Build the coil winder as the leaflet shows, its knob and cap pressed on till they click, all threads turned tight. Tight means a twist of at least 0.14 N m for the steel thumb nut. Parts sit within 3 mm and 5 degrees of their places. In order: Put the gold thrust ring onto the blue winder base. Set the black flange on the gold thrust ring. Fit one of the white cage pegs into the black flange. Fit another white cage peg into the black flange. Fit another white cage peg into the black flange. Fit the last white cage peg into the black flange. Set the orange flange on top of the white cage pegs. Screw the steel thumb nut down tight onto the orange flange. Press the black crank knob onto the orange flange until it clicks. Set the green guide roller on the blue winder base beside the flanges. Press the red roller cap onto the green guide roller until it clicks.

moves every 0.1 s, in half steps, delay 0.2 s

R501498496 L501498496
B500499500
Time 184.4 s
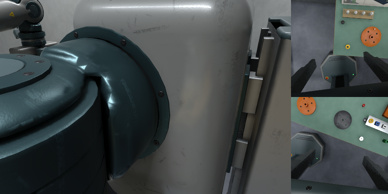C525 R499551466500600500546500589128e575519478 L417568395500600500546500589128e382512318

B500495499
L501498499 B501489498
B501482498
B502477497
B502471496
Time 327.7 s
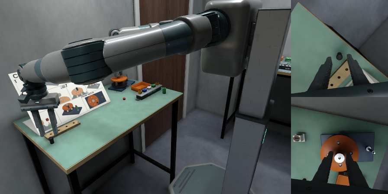C525 R450607565500600500553500585035e534535584 L396618415500600500401500485041e464530367

hold
hold
R506498500500500500465
hold
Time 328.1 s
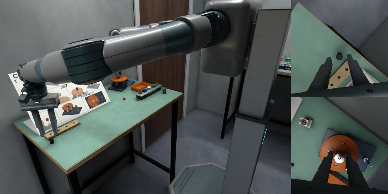C525 R450607565500600500523500597035e534535583 L396618415500600500401500485041e464530367

R504498501500500500500
hold
R503498500500502500500
R503498500500516500500
R503498500500534500500
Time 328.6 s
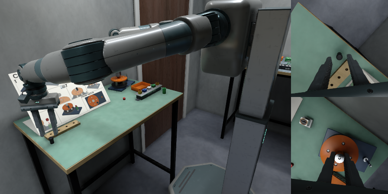C525 R450607565500600500523500597023e534535583 L396618415500600500401500485041e464530367

R504498501500556500500
R504498501500576500500
R504498501500602500500
R504498501500624500500
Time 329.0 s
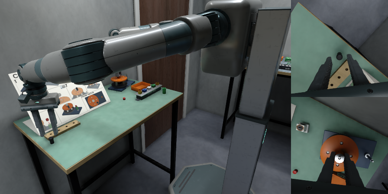C525 R450607565500600500548500588023e534535583 L396618415500600500401500485041e464530367

R504498501500638500500
R503498500500642500500
R503498500500644500500
R503498500500644500500
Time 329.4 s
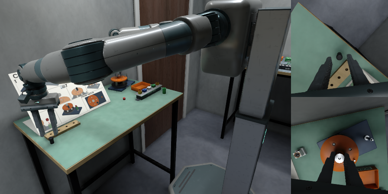C525 R450607565500600500595500532023e534536583 L396618415500600500401500485041e464530367

R503498500500644500500e497514489
R503498500500644500500
R504498501500644500500
R504498501500644500500
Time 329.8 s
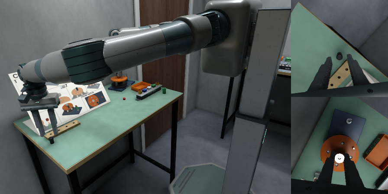C525 R450607565500600500587500451023e534538583 L396618415500600500401500485041e464530367

R504498501500644500500
R504498501500646500500
R503498500500646500500
R503498500500642500500
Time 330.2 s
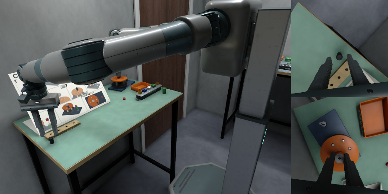C525 R450607565500600500523500403023e534539583 L396618415500600500401500485041e464530367

R503498500500628500500
R503498500500606500500
R504498501500570500500
hold
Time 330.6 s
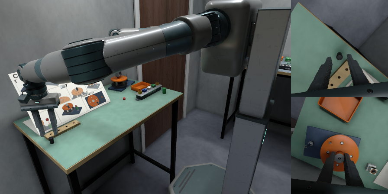C525 R450607565500600500456500410023e534540582 L396618415500600500401500485041e464530367

hold
hold
hold
hold
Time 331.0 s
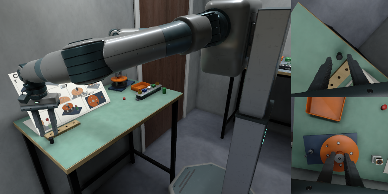C525 R450607565500600500439500421023e534541582 L396618415500600500401500485041e464530367

hold
R503498500500504500514
hold
hold
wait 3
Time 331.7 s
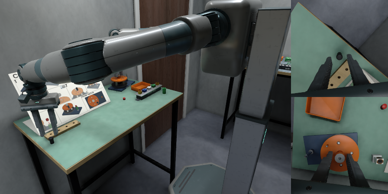C525 R450607565500600500438500422037e534541582 L396618415500600500401500485041e464530367

R524484489500494500500e510510510 L506514500
R547474476500486500500e524510530 L507532501
R581472458500474500500 L507546501
R604480445500466500508 L507542501
R624488435500460500500 L504528501
